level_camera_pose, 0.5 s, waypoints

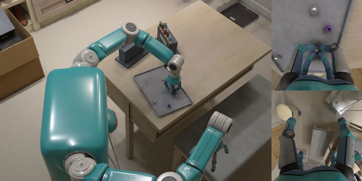R 303 1213 640, 0 100 0, -8 0 100, 126, tips 0 -73 123, 72 0 123, 0 72 123, -72 0 123. L 218 1492 1183, 0 100 -1, 33 1 95, 14, tips 0 14 121, 12 0 120, 0 -13 120, -13 0 120. Base. Camera 1514, 1 79 62, 100 -1 0
R576803410500600500492500600126t500500500i500500500m500500500r500500500 L555873546500600499533501595014t500500500i500500500m500500500r500500500 B500500500

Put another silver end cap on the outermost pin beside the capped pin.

L555874546500600499533501595022t500503502i506500503m500495503r495500503
